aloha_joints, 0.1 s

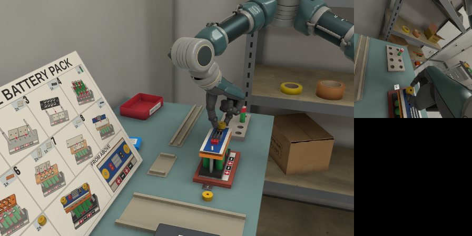R joints 111 30 -114 99 113 -112 -169, 454 -149 106, 0 0 -100, -61 -79 0, 10, tips 16 29 124, 16 64 125, 6 45 62, -10 43 56, -22 41 51. Torso joints 627. Base. Camera 289 666 517, 30 -85 -44, -94 -33 0
[1.942, 0.531, -1.987, 1.734, 1.976, -1.951, -2.949, 0.11, 0.016, 0.029, 0.124, 0.016, 0.064, 0.125, 0.006, 0.045, 0.062, -0.010, 0.043, 0.056, -0.022, 0.041, 0.051, 0.627, 0.000, 0.000, 0.000]

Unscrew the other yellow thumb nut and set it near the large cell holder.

[1.948, 0.540, -1.990, 1.676, 2.078, -1.945, -2.798, 0.14, 0.016, 0.026, 0.124, 0.016, 0.066, 0.125, 0.006, 0.045, 0.062, -0.011, 0.043, 0.055, -0.021, 0.041, 0.051, 0.627, 0.000, 0.000, 0.000]
